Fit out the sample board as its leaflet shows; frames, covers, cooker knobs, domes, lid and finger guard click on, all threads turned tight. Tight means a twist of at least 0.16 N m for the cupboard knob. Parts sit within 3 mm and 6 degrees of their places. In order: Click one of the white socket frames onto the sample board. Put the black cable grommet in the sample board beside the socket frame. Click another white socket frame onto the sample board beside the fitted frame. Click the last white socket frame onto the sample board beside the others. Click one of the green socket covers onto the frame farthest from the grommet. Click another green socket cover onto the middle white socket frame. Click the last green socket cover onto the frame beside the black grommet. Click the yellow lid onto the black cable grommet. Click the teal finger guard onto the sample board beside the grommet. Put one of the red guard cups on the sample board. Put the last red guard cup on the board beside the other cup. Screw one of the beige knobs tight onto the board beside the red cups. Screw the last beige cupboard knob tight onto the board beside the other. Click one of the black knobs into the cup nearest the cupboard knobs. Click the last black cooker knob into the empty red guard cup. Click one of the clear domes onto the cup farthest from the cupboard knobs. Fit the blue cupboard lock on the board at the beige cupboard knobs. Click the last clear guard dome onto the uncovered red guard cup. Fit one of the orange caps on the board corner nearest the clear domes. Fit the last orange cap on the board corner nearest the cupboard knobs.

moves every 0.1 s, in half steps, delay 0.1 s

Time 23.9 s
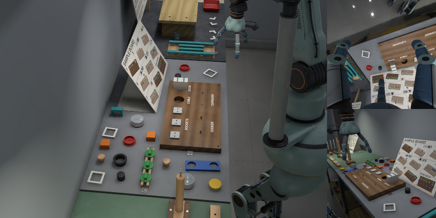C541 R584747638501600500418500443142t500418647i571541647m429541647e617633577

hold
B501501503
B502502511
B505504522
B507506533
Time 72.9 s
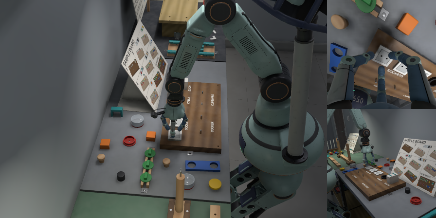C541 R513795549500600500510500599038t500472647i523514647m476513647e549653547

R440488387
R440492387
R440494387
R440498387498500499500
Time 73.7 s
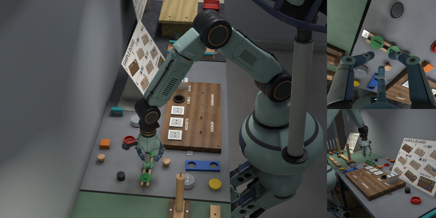C541 R488793502501600501510499599038t500472647i523514647m476513647e539664524

R491530486
R498520499
R502510501
R502504501
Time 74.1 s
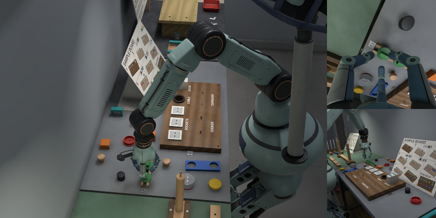C541 R485798497501600501510499599038t500472647i523514647m476513647e536669520

hold
hold
R500520503500502500500t500506500i496497500m504498500
R500538503499504502500
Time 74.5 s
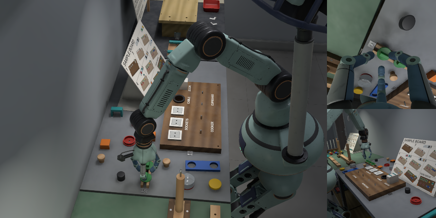C541 R485799497501600500511500599038t500473647i523514647m476513647e536669520

R502538501502504501500t500506500i495497500m504498500
R500526500502502501500t500506500i495497500m504498500
Rt500506500i495497500m504498500
R500502500t500506500i495497500m504498500
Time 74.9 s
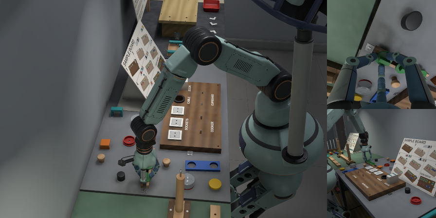C541 R485806497500600501513499599024t500481647i517510647m481511647e533674519

Rt500506500i495497500m504497500
Rt500506500i495497500m504497500
R500502500t500501500i495497500m505497500
Rt500500499i495497500m505498500
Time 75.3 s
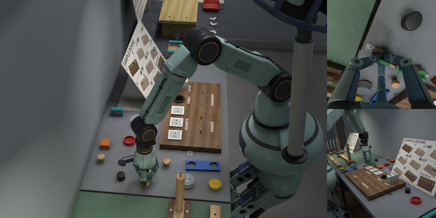C541 R486806497500600501513499599013t500487648i512507647m486508647e533674519

Rt500503498i498499499m502500499
Rt500510496i491495495m509496495
Rt500516493i484491490m516492490
Rt500518491i480488486m520488487
R502498501i480488486m520488487
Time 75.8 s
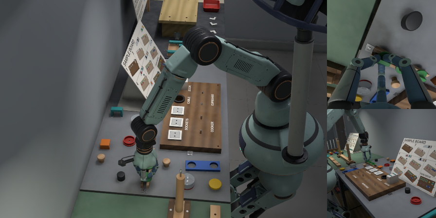C541 R486806497500600501513499599009t500489646i510506647m487507646e533674519

R502482507
R508464516
R525456546
R542456577
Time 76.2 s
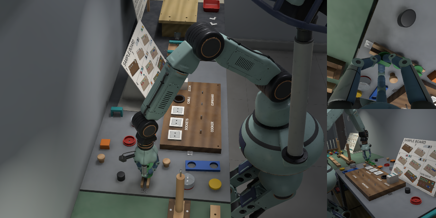C541 R487801500500600501513499599008t500490646i510506646m488507646e535671521

R554460598
R556470605
R558476606
R558476609
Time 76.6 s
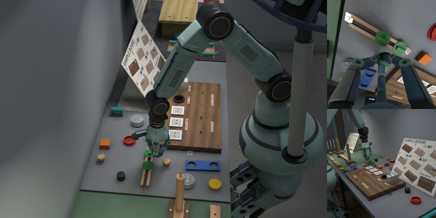C541 R498793521500600500513500599008t500490646i510506646m488507646e543659532

R559478607
R559484607
R551498596
R543512580
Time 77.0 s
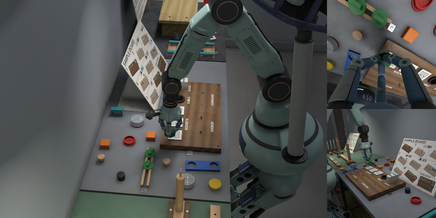C541 R511789544500600500513500599008t500490646i510506646m488507646e552651543

R525524546501498498500
R510528520
R502522504501500498500
R499512502
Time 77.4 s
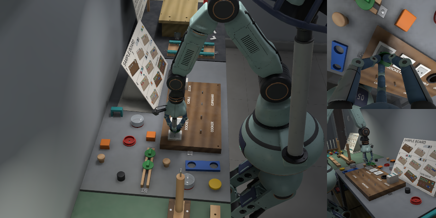C541 R516794553500600500512500599008t500490646i510506646m488507646e551651549

R500506500
hold
hold
hold
R500502500
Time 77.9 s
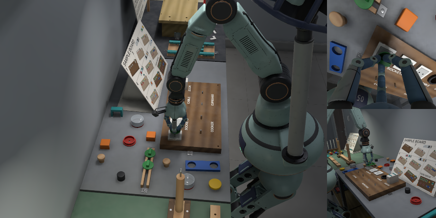C541 R516795553501600500512500599008t500490646i510506646m488507646e549653549

R500508497
R498510496
R498510499
R500512500
